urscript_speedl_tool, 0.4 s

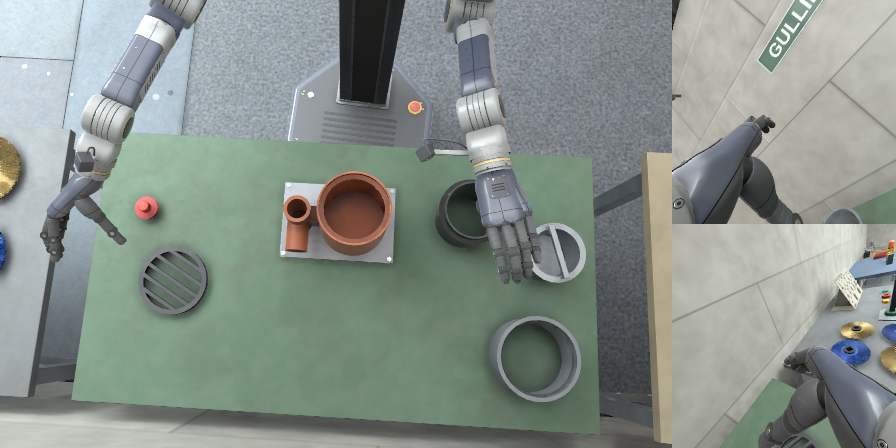R -459 981 152, 20 58 -79, -97 0 -25, 96, tips 15 -12 123, 21 106 124, 4 106 125, -13 107 122, -28 104 102. L 260 919 129, 22 67 -71, 1 73 68, 96, tips 15 36 106, 21 -130 107, 4 -130 108, -13 -131 104, -30 -124 85. Base. Camera 1308, -1 98 19, 100 1 0

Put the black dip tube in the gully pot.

speedl(in_tool([0.000, 0.000, 0.000, 0.00, 0.00, 0.00]), a=5) # right
rq_move(0) # right
set_thumb([0.000, 0.000, 0.000]) # right
set_index([0.000, 0.000, 0.000]) # right
set_middle([0.000, 0.000, 0.000]) # right
set_ring([0.000, 0.000, 0.000]) # right
set_little([0.000, 0.000, 0.000]) # right
speedl(in_tool([0.039, 0.074, 0.009, -0.52, 0.40, -0.44]), a=5) # left
rq_move(0) # left
set_thumb([0.000, 0.000, 0.000]) # left
set_index([0.000, 0.000, 0.000]) # left
set_middle([0.000, 0.000, 0.000]) # left
set_ring([0.000, 0.000, 0.000]) # left
set_little([0.000, 0.000, 0.000]) # left
set_base([0.000, 0.000, 0.000])
